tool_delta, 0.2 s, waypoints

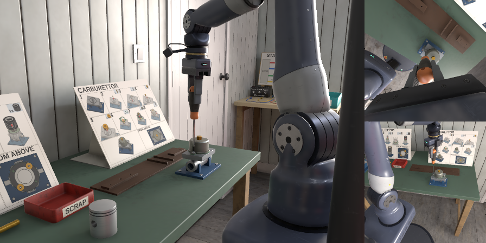R 37 140 989, -3 100 0, -37 -1 93, 31. Base. Camera 382, 0 21 98, 100 0 0

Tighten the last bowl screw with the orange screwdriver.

R500501499501500448490 B500500500
